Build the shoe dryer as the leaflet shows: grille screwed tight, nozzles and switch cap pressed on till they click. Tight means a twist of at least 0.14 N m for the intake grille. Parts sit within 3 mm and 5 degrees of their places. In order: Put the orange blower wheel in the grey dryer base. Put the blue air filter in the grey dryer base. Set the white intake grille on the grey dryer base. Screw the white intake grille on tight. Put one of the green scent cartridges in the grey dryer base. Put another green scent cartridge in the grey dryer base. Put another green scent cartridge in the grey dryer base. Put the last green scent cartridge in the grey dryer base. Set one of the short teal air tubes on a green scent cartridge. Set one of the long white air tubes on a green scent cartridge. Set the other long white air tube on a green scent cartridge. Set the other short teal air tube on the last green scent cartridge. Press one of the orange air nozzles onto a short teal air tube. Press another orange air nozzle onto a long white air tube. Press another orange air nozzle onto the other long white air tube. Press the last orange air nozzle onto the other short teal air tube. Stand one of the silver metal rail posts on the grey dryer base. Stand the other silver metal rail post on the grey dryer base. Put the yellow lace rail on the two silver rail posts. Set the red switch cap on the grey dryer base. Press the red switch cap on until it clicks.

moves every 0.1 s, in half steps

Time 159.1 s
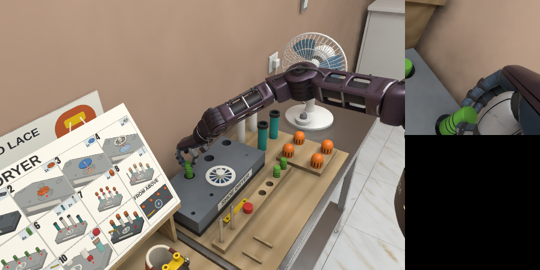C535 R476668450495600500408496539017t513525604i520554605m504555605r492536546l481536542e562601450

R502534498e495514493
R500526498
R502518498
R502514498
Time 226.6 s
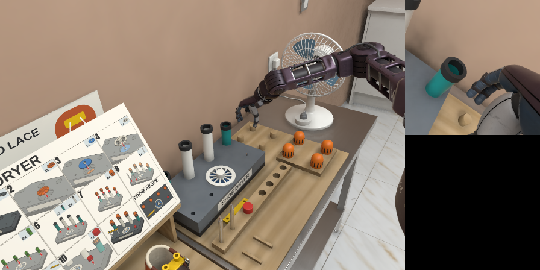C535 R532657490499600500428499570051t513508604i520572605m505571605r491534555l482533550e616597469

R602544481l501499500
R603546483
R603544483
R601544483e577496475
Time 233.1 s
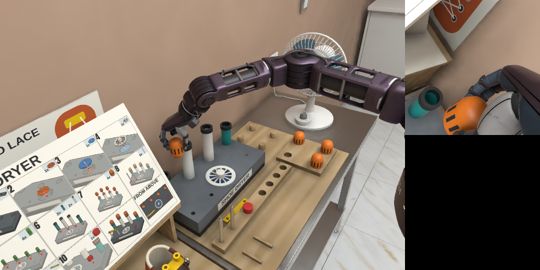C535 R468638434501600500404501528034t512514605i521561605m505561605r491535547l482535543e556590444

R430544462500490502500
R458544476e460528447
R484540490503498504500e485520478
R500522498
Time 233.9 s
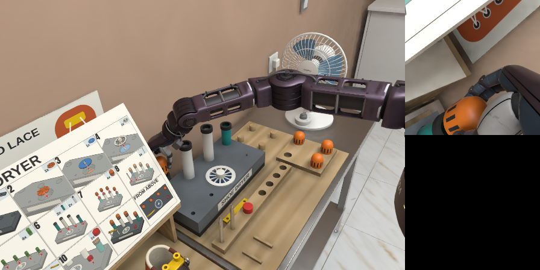C535 R458649429500600500403500523034t512514605i521561605m505561605r491535547l482535543e548597433

hold
R504498499
R506498497
hold
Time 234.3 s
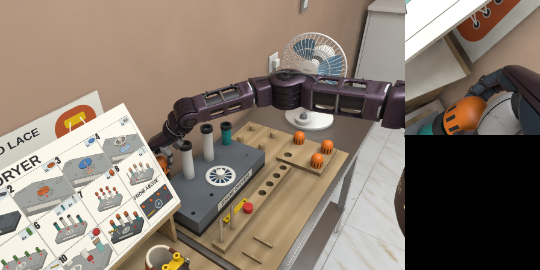C535 R458649429500600500403500523034t512514605i521561605m505561605r491535547l482535543e548596433

hold
hold
R502502500498500500500
R500506502494500501500
R500508502
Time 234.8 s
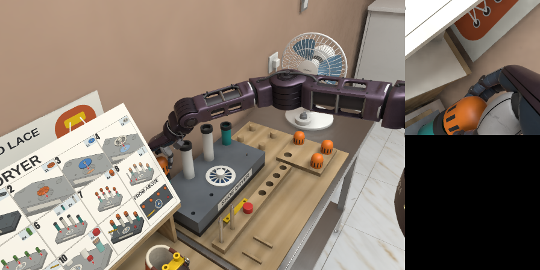C535 R458649429500600498403500523034t512514605i521561605m505561605r491535547l482535543e548597434

R502510498
R501514496
R501516496
R502510498
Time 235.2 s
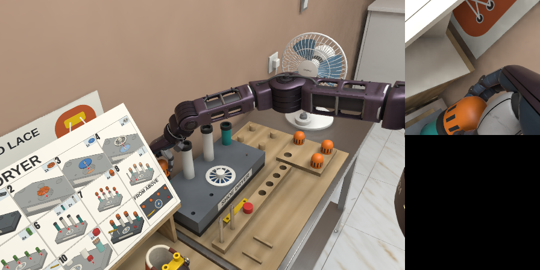C535 R458652429499600497403500523034t512514605i521561605m505561605r491535547l482535543e548599433

hold
hold
hold
R501502496
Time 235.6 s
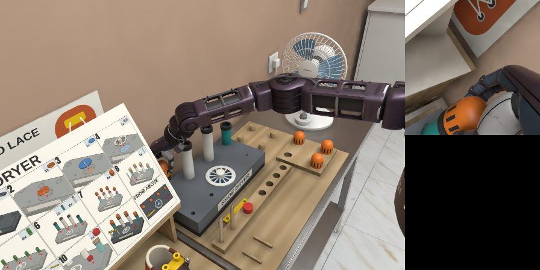C535 R458653429499600497403500523034t512514605i521561605m505561605r491535547l482535543e548599433

R501508496
R502510498
R502510498
R502510498
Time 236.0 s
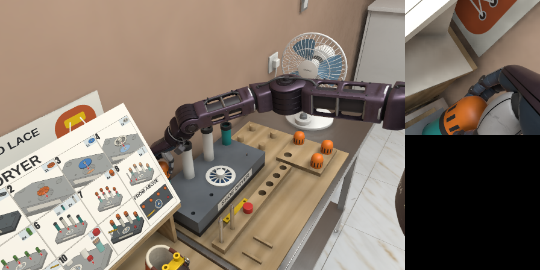C535 R458654429499600497403500523034t512514605i521561605m505561605r491535547l482535543e548600433

hold
R502504500
R502500500
R502496498i497483495r500501500
R502492498
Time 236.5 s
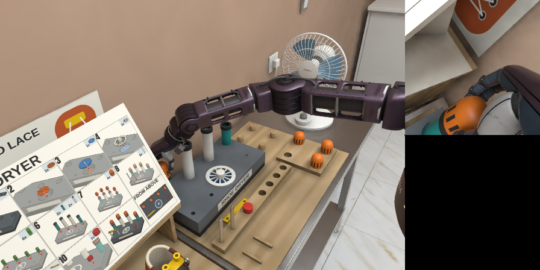C535 R458654429499600497403500523034t512514605i520561605m505561605r491536547l482535543e548600433

R502492498
hold
hold
hold
R502500498
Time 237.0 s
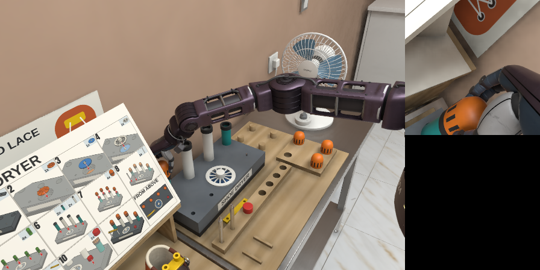C535 R458653429499600497403500523035t513514605i520561605m505561605r491536547l482535543e548600433

R502504498t503524494i498488497m500489497
Rt501508499i499496499m500496499
Rt500499500i500501500m500501500
Rt499497500i500503500m500503500
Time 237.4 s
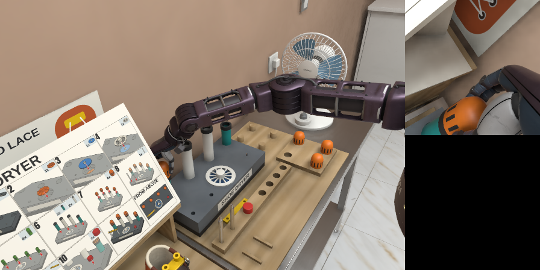C535 R458654429499600497403500523037t513513605i519562605m505562605r491536547l482535543e548600433

Rt500496500i500505500m500505500
Rt500495500i500507500m500507500r500498502l500498502
Rt500498500i500504500m500505500r500499502l500499502
Rm500502500r500498505l500498504
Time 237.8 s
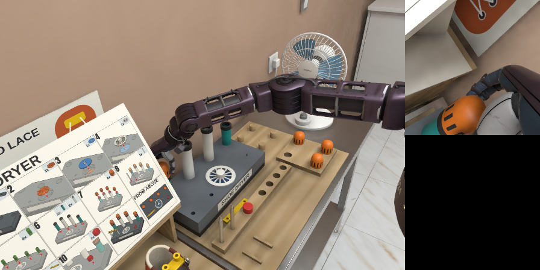C535 R458654429499600497403500523048t513508605i519569605m505569605r491535549l482534544e548600433

Rt500501500r500500504
Rt500501500r500500503l500500502
Rt500501500r500500502l501500501
Rl501500501
R502496498r500500502
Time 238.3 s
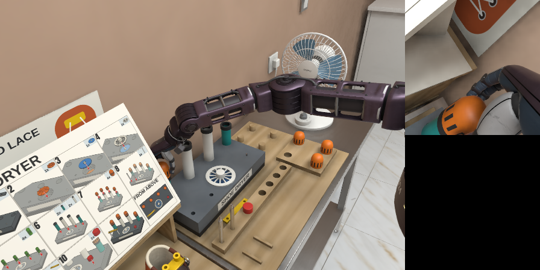C535 R458654429499600497403500523047t513509605i519569605m505569605r491534553l482533548e548600433

R502478498l500500501
R502456498t500498500i501503500m500503500l500500501
R506440497r500500501l500500501
R516436502500502500500l500500501
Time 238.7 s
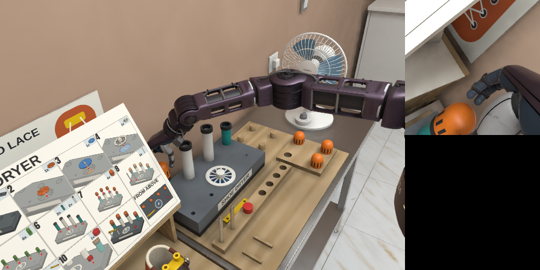C535 R459646430499600497403500523050t513508605i520571605m505571605r491534555l482533549e549596435

R552460513500506500500i500501500e543464556
R590488523500508500500e573468584
R612504530500510500500
R614510530500510498500
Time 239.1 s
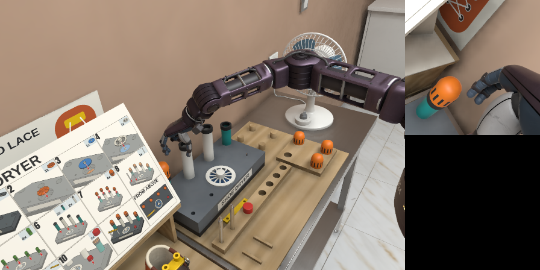C535 R475642434498600498404499528052t513507605i520572605m505572605r492534555l482533550e562590450

R611514528500510498500
R609520527500512498500
R609526528500512498500
R607530529500510498500
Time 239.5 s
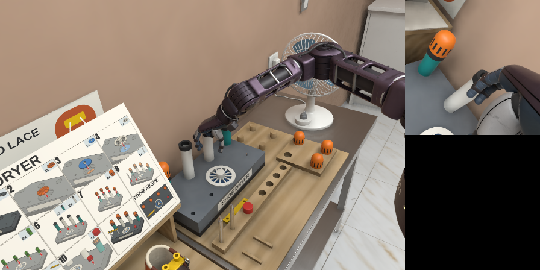C535 R498645441498600498407499536052t513507605i520572605m505572605r492534555l482533550e582591463

R609532528499510496500e596510534
R607530527501510496500e591508525
R607530529502510498500e598512520
R607532529500510498500
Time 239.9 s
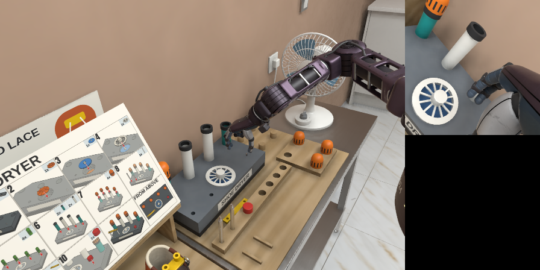C535 R521652448499600499410499543052t513507605i520572605m505572605r492534555l482533550e602594469

R607532529500512498500
R607532529500512498500
R605532527500510498500
R605532529502510498500
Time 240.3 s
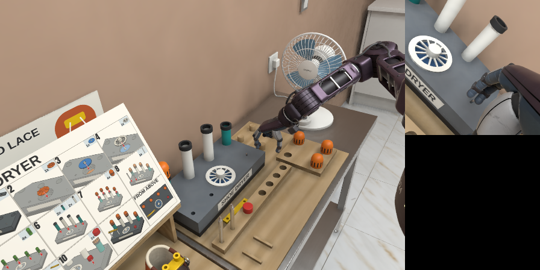C535 R541658454499600499413500550052t513507605i520572605m505572605r492534555l482533550e626597469

R603530527502510500500
R605530527500510500500
R605530529500510498500e605496454
R603530529500510498500e595498448
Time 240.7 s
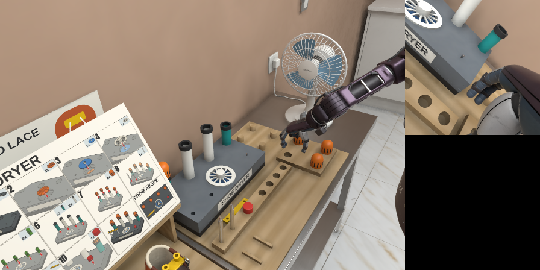C535 R567665462499600500418500557052t513507605i520572605m505572605r492534555l482533550e648596461

R601530528500512498500e587490447
R597530526502510500500
R567534518502506500500
R538534511500504498500
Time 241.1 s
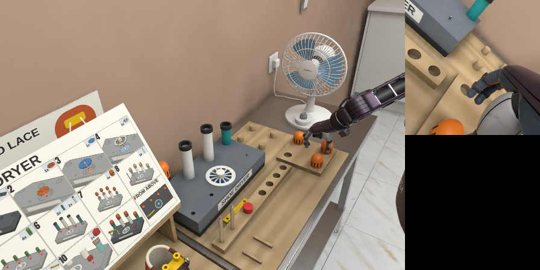C535 R586671467499600500422499562052t513507605i520572605m505572605r492534555l482533550e664595451

R513522504
hold
hold
hold
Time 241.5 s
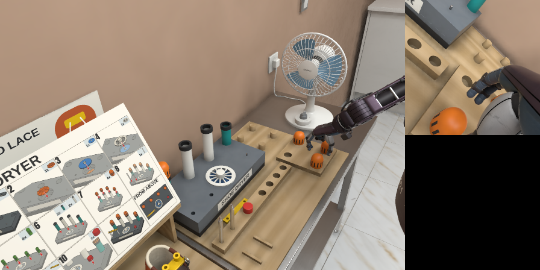C535 R589675468500600500422500563052t513507605i520572605m505572605r492534555l482533550e664595451

hold
hold
R496500499
R494500501
hold
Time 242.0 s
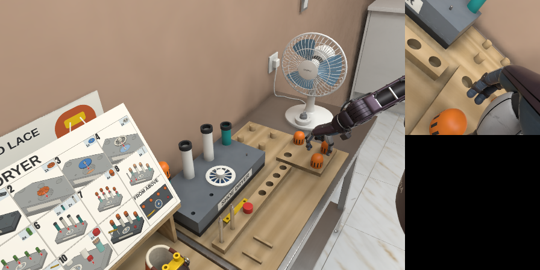C535 R588675468500600500422500563052t513507605i520572605m505572605r492534555l482533550e664595451

hold
R498500498
hold
R498506498
R500520498500502500500
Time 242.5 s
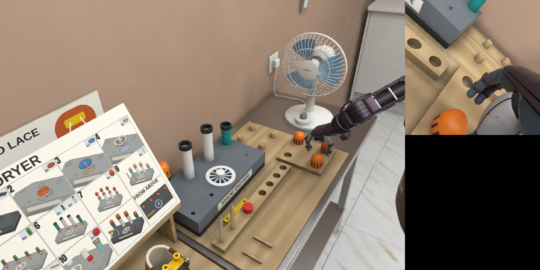C535 R588676468500600500422500563052t513507605i520572605m505572605r492534555l482533550e663595451

R500532500
R498538500
R498538498t500501500i500499500m500499500
R498536498t500510499i499495500m500495499r500500499
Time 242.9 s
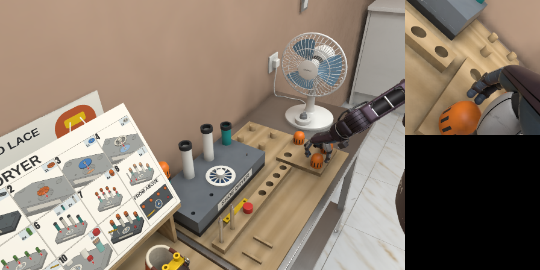C535 R588685468500600500423500564051t513508605i520571605m505571605r492534555l482533550e661599453

R498528498t500502500i500499500m500499500r500499500e487510510
R500514498t501513498i500493499m500493499r500500499l501500499e491500507
Rt500498500i500499500m500499500r500500501l501500501e496498503
hold
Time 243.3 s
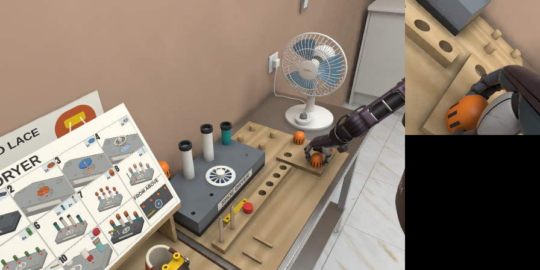C535 R588687468500600500423500564040t513514604i520567605m505567605r492534555l482533550e659600455

Rt499500500i500499500m500500501l500500501
Rt501514498i500493499m500494499r500500499l500500499
Rt502526494i499487498m500488497r500500497l500500498
Rt500500501i500500501m500499500r500499500l500499500
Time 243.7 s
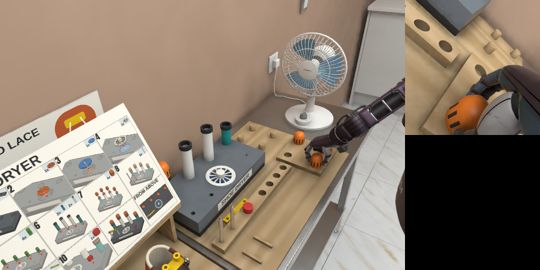C535 R588687468500600500423500564036t513516604i520565605m505565605r492534554l482533549e659601455

Rt500510499i499494500m500495500r500500499l501500500
Rt501521495i499489498m500490498r500500498l500501498
Rt503530491i499485497m500486496l501500498
Rr500500498l500500498
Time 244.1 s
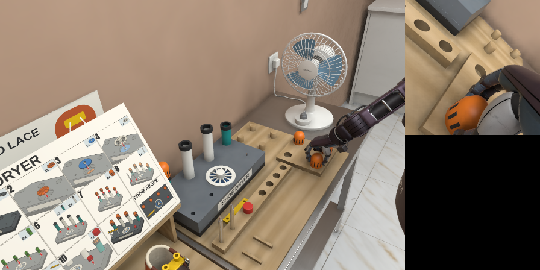C535 R588687468500600500423500564035t512516605i520564605m505564605r492534552l482533547e659601455

Rt503531489i498484496m500484495r500500498l500500498
Rr500500498l500500498
Rr500500498l501501498
hold
Rr500500498l500501498
R498492498
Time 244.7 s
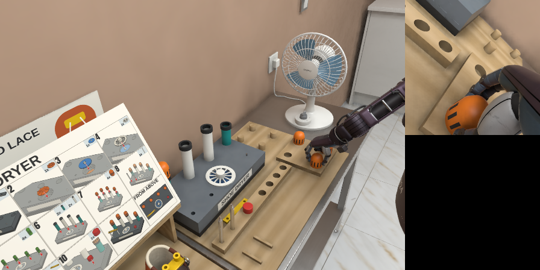C535 R588687468500600500423500564035t512517604i520564605m505564605r492534550l483534545e659601455

R498472498
R488454498r500501499l500501499
R463444493502498500500
R438442489502496500500
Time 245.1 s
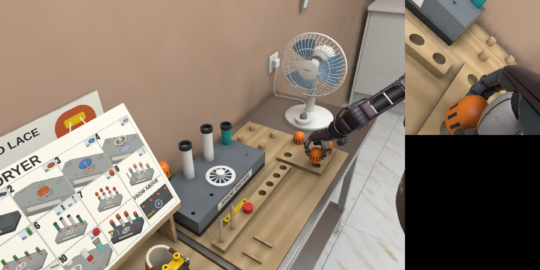C535 R585679468500600500423500563035t512517604i520564605m505564605r492534548l482535543e659597455

R415448486500492500500
R403456484500492500500t504530489r500501499
R398458483500492500500
R400458482500492500500
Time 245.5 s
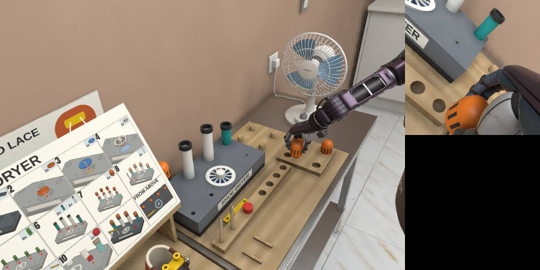C535 R566669465500600500419500559035t513517604i520564605m505564605r492535547l482535543e645597463

R403456484500492500500
R401456484500494502500
R400458482500494502500
R400456482500492500500
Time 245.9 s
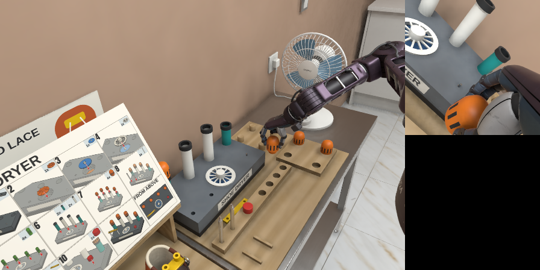C535 R544659461500600500416500555035t513517604i520564605m505564605r492535547l482535543e626597468

R403456484500492500500
R405456484502492502500e410484505
R405458484502492502500
R402456482500492500500
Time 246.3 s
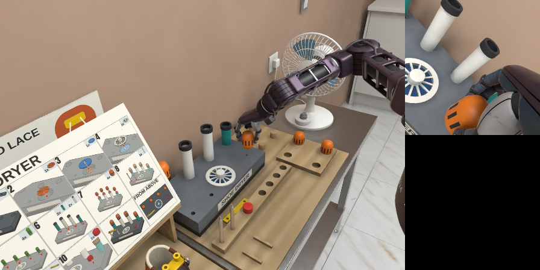C535 R526651458500600500413500550035t513517604i520564605m505564605r492535547l482535543e607593469

R402458482500494500500
R402456482500494502500e414478480
R405456484500492502500e415474474
R405456484502492502500
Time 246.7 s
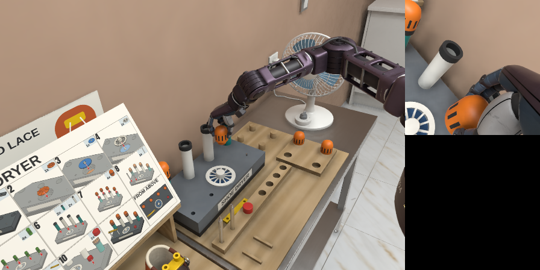C535 R502641455500600500410500545035t513517604i520564605m505564605r492535547l482535543e588589465

R404456482502494502500
R404460482500494500500
R407470483500492500500
R423486487
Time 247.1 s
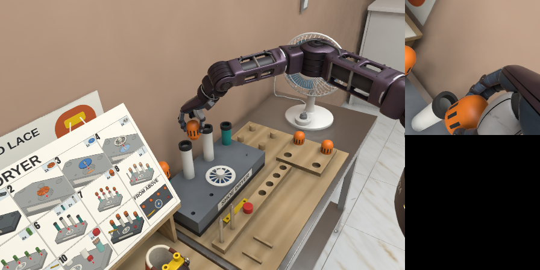C535 R481633451501600499408501540035t513517604i520564605m505564605r492535547l482535543e569586455

R456510492
R485524496502498502500
hold
R504504499500500502500
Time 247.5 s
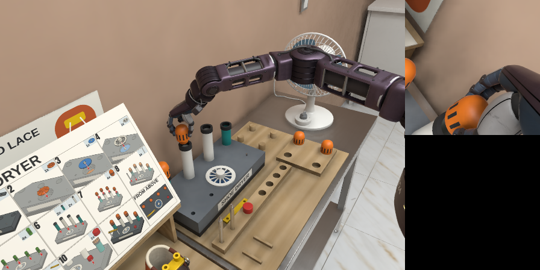C535 R475636450501600500408500538035t513517604i520564605m505564605r492535547l482535543e564588451

hold
hold
hold
hold
R504498497
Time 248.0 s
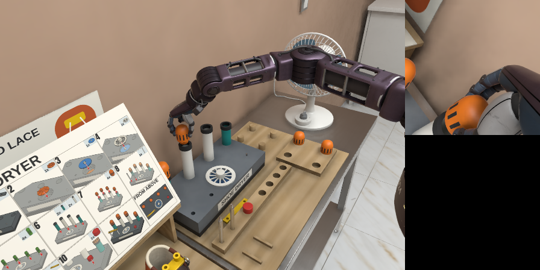C535 R475636450500600500408500538035t513517604i520564605m505564605r492535547l482535543e564589451

R506498497
hold
hold
hold
R501502496498500500500
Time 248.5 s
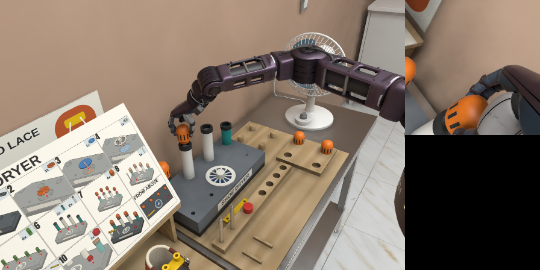C535 R476636450500600500408500538035t513517604i520564605m505564605r492535547l482535543e564589452

R502506498494500501500
R502510500
R502512498e500502500
R502514498500500500500e496498499
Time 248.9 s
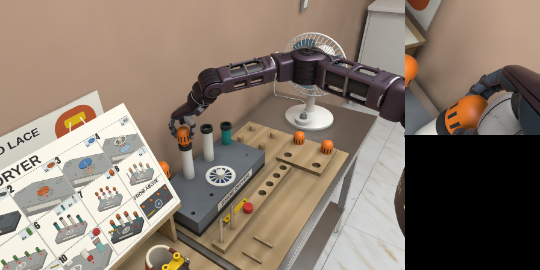C535 R476638450500600497408501538035t513517604i520564605m505564605r492535547l482535543e565590452

R501514496e500504500
R501510496
R502504498
hold
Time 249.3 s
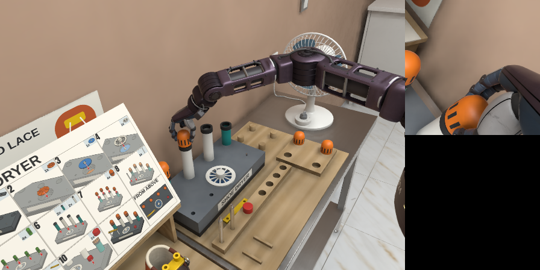C535 R476641450500600497408501538035t513517604i520564605m505564605r492535547l482535543e564590452

hold
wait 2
R502502498
R502506498
R502510498
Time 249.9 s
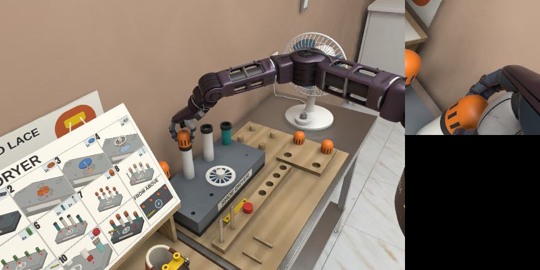C535 R476641450500600497408501538035t513517604i520564605m505564605r492535547l482535543e565590452

R502512498
hold
Rm499486496r499501500
R500506498
R502500498
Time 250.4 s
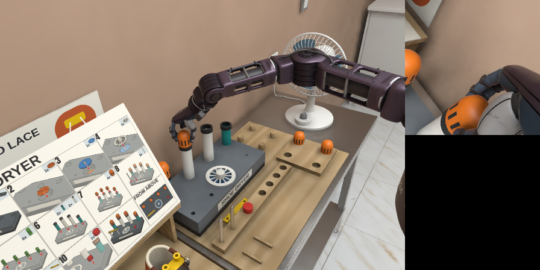C535 R476641450499600497408500538035t513517604i520563605m504564605r491536547l482535543e565591452

R502496498
R502494498
R501492496
hold
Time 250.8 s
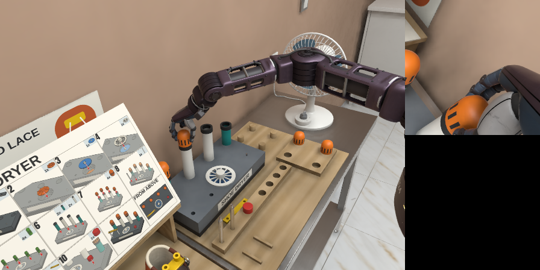C535 R476641450500600497408501538035t513517604i520564605m504564605r491536547l482535543e565590452

R501496496
hold
hold
R502502498
R502504498t503523494i499488498m501489498
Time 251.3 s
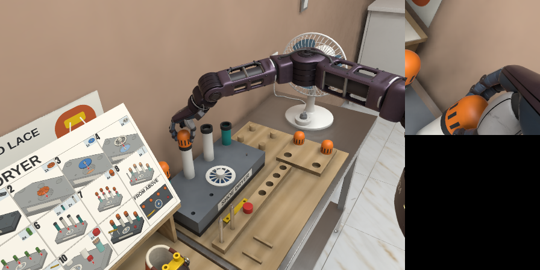C535 R476641450500600497408501538035t513517604i520564605m504564605r491536547l482535543e565590452

Rt501508499i500496500m500496500
Rt500499500i500501500m500501500
Rt500497500i500503500m499503500
Rt500496500i500505500m500505500
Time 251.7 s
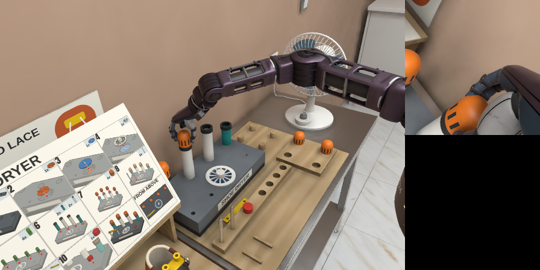C535 R476641450500600497408501538040t513514604i520566605m504566605r491536547l482535543e565591452

Rt500494500i500506500m500506500r500498502l500498502
Rt500496500i500502500m501503500r500499502l501498503
Rm501500500r500498505l500498505
Rm501498500r500500504
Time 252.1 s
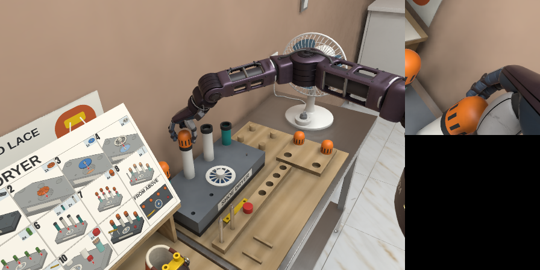C535 R476641450500600497408501538048t513509604i520569605m505570605r491535550l482533546e565591452

Rr500500503l500500502
Rt500501500r500500502l501500501
Rl501500501
R502496498r500500502
R502478498l500500501
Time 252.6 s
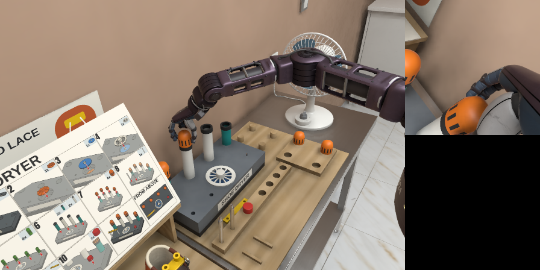C535 R476641450500600497408501538046t513510604i520569605m505569605r491534554l482533549e565591452

R502456498t500497500i500503500m500503500l500500501
R506440497l500500501
R514438502500502500500i500502500r500499501
R547462519500508500500
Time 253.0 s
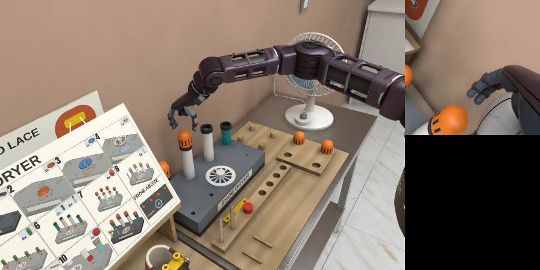C535 R478629451499600497408501540052t513507604i520572605m505571605r491534555l482533550e566586453

R582496538502514500500e569488546
R598522548500518498500
R600534546500518498500
R597542544500518498500
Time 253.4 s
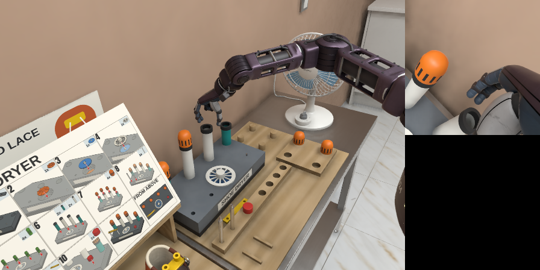C535 R498634462499600498414501551052t513507604i520572605m505571605r491533556l482533550e583586463

R595542545502518500500
R597542544502518500500
R597542544500516498500
R595542545500516498500
